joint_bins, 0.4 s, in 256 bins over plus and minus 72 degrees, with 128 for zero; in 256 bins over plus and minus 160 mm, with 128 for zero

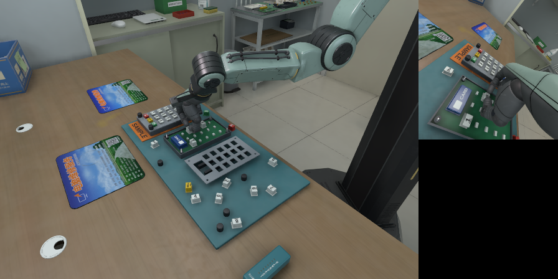R joints -13 24 71 -34 -89 76, 667 26 34, -6 3 -100, 42 -90 -5, 5, tips 22 39 129, 24 71 131, 8 54 77, -14 50 68. Torso joints 668. Base. Camera 656 705 522, -6 -78 -62, -100 9 -2

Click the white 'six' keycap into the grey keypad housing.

128 128 125 128 130 129 0 128 128 128 128 128 128 128 128 128 128 128 128 128 128 128 128
